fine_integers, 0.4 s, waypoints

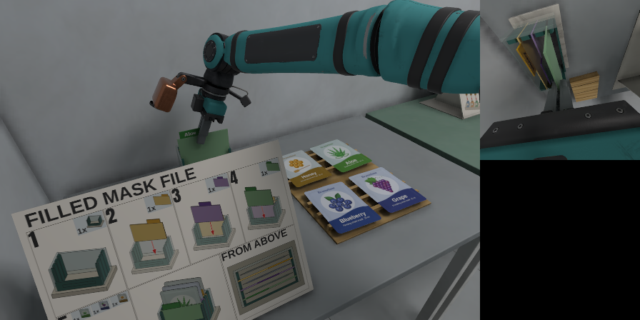R 649 504 156, -8 37 -92, -98 -21 0, 3. Camera -14 463 527, 82 -8 -56, -13 -99 -5
64908,50425,15554,-22273,17933,4381,260

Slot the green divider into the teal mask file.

64965,50315,10041,-22229,17900,4476,0
